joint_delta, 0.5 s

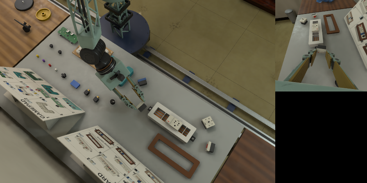R joints 55 58 106 101 31 -138, 655 -608 69, 60 2 -80, -19 -97 -16, 44. Torso joints 228. Base. Camera 925 -903 1124, -26 30 -92, 80 60 -3

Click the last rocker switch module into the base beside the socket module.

R475480494535515916491 B500500500
